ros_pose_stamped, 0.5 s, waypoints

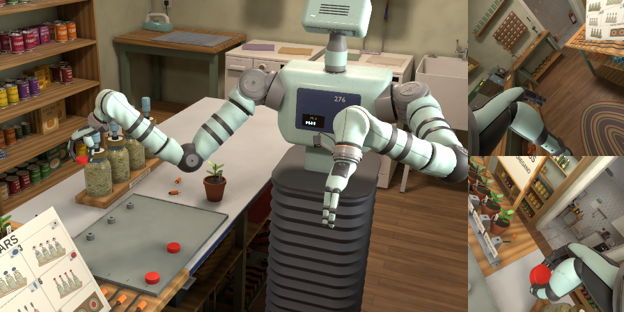R 347 -685 237, 2 -1 -100, 22 -97 1, 33, tips 13 17 104, 17 62 106, 3 62 105. L 555 109 321, 0 0 -100, -100 0 0, 81, tips 13 10 103, 18 -89 104, 3 -90 105. Base. Camera 1640 263 901, -87 -31 -39, -34 94 2
right_pose: {position: {x: 0.3468, y: -0.6849, z: 0.2375}, orientation: {x: 0.994, y: 0.112, z: 0.008, w: 0.004}}
right_gripper: {position: 0.0326}
right_thumb: {thumb_x: 0.0130, thumb_y: 0.0166, thumb_z: 0.1044}
right_index: {index_x: 0.0173, index_y: 0.0620, index_z: 0.1056}
right_middle: {middle_x: 0.0031, middle_y: 0.0616, middle_z: 0.1050}
left_pose: {position: {x: 0.5550, y: 0.1089, z: 0.3215}, orientation: {x: -0.707, y: 0.707, z: 0.001, w: 0.000}}
left_gripper: {position: 0.0806}
left_thumb: {thumb_x: 0.0127, thumb_y: 0.0103, thumb_z: 0.1033}
left_index: {index_x: 0.0178, index_y: -0.0890, index_z: 0.1043}
left_middle: {middle_x: 0.0035, middle_y: -0.0895, middle_z: 0.1053}
base: {forward: 0.0000, left: 0.0000, turn_left: 0.000}

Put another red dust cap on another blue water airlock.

right_pose: {position: {x: 0.2135, y: -0.7380, z: 0.3024}, orientation: {x: 0.997, y: -0.072, z: 0.001, w: 0.004}}
right_gripper: {position: 0.0180}
right_thumb: {thumb_x: 0.0138, thumb_y: 0.0271, thumb_z: 0.1025}
right_index: {index_x: 0.0170, index_y: 0.0542, index_z: 0.1044}
right_middle: {middle_x: 0.0035, middle_y: 0.0574, middle_z: 0.1043}
left_pose: {position: {x: 0.5550, y: 0.1090, z: 0.3216}, orientation: {x: -0.707, y: 0.707, z: 0.000, w: 0.001}}
base: {forward: 0.0002, left: 0.0000, turn_left: 0.000}
